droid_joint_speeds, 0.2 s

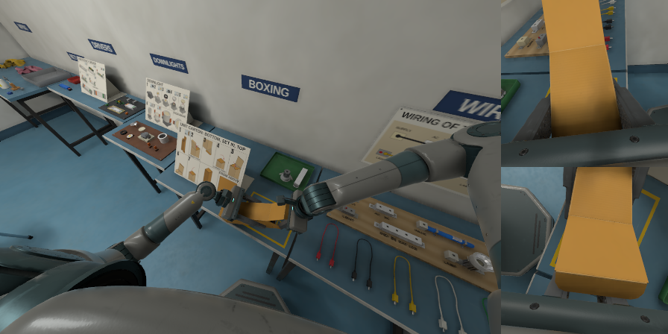R joints 89 26 -126 130 51 -51 -150, 417 -43 110, 9 27 -96, 100 -4 8, 28. L joints 7 30 -29 113 -98 65 -65, 429 25 100, 0 -89 -46, -100 4 -8, 71. Torso joints 831. Base. Camera 131 17 753, 64 14 -76, 21 -98 0

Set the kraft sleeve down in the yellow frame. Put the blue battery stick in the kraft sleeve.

[0.00, 0.00, 0.00, 0.00, 0.00, 0.00, 0.00, 0.78, 0.00, 0.00, 0.00, 0.00, 0.00, 0.00, 0.00, 0.52, 0.000, 0.000, 0.000, 0.00]
